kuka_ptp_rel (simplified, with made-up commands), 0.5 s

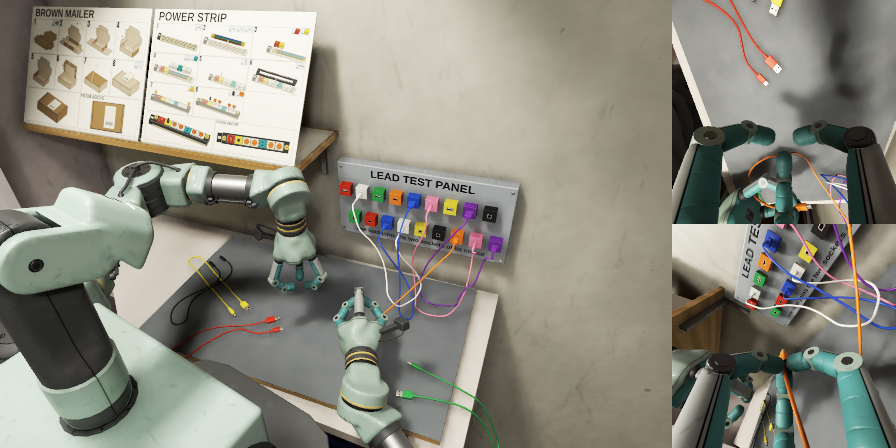R joints 29 23 -59 117 -19 -45 -106, 536 42 135, 83 55 5, 4 3 -100, 4, tips 0 -9 132, 11 6 134, -8 5 134. L joints 96 37 -94 103 -119 106 70, 497 169 137, 0 -1 -100, 79 61 0, 23, tips 0 19 133, 17 -9 133, -17 -10 133. Torso joints 327. Base. Camera -53 -350 799, 66 50 -56, 57 -82 -6

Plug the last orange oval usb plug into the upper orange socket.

R: PTP_REL {A1 6.62, A2 -17.73, A3 8.16, A4 -3.36, A5 8.58, A6 -28.09, A7 -4.44}
R: GRIP(0.0)
R: SET_thumb({thumb_x 0.0, thumb_y 1.6, thumb_z -1.3})
R: SET_index({index_x -2.7, index_y -2.1, index_z -1.9})
R: SET_middle({middle_x 1.9, middle_y -1.4, middle_z -2.7})
L: PTP_REL {A1 0.67, A2 4.36, A3 -0.29, A4 3.74, A5 -0.22, A6 0.33, A7 -0.79}
L: GRIP(22.7)
SET_base({forward -0.2, left -0.1, turn_left -0.04})
